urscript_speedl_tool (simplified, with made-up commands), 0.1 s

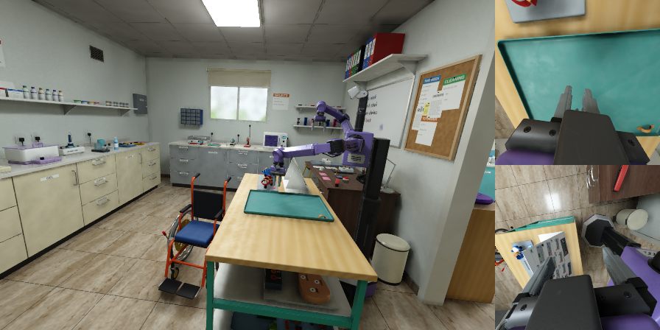R 652 63 1909, 0 100 0, 100 0 -7, 94. L 218 416 1321, -1 100 0, 94 1 -35, 23. Base. Camera 523, 1 22 98, 100 -5 0

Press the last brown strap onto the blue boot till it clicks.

right: speedl(in_tool([0.000, 0.000, 0.000, 0.00, 0.00, 0.00]), a=5)
right: rq_move(0)
left: speedl(in_tool([-0.078, 0.230, 0.037, 0.01, -0.01, 1.31]), a=5)
left: rq_move(191)
set_base([0.000, 0.000, 0.00])
